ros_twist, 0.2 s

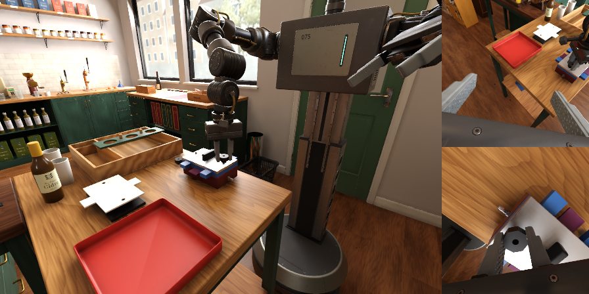R 559 -121 97, 0 0 -100, 81 -58 0, 31. L 533 231 360, 64 -50 -58, -72 -66 -21, 110. Camera 1011 280 382, -68 -62 -38, -67 74 -2

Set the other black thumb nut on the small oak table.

right_twist: {linear: {x: -0.006, y: 0.053, z: 0.077}, angular: {x: 0.00, y: 0.00, z: -0.20}}
right_gripper: {position: 0.001}
left_twist: {linear: {x: 0.000, y: 0.000, z: 0.000}, angular: {x: 0.00, y: 0.00, z: 0.00}}
left_gripper: {position: 0.110}
